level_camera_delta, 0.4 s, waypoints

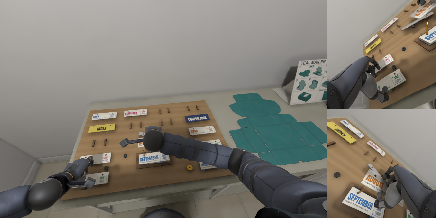R -62 586 321, -1 100 0, -14 0 99, 26, tips 16 19 106, 16 75 107, 6 44 69, -10 41 62, -22 40 56. L -312 607 180, 1 100 0, 13 0 -99, 37, tips 15 -11 113, 15 -82 114, 6 -43 74, -10 -40 66, -22 -39 59. Base. Camera 1550, 0 73 68, 100 0 0

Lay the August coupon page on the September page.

R499517453499500502498t500501500i500498500m500500501r500500500l500500500 L500500500t500500500m500500500r500500500l500500500 B500500500
